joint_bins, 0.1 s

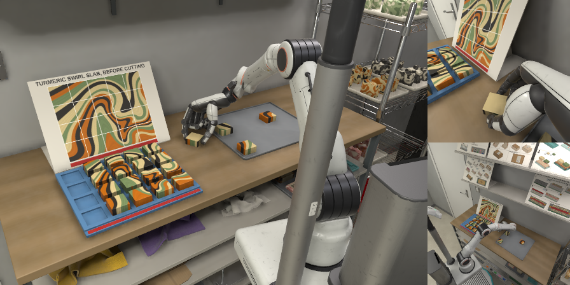R joints 4 39 86 32 80 -89, 640 169 21, -43 39 -82, 68 74 -1, 30, tips 22 31 176, 21 101 178, 9 62 105, -14 57 94, -30 55 85. Torso joints 461. Base. Camera -507 507 724, 80 -29 -52, -32 -95 4

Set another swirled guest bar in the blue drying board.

128 127 128 127 129 129 23 128 130 128 128 126 127 128 128 127 128 128 127 128 128 128 128 128 128 128
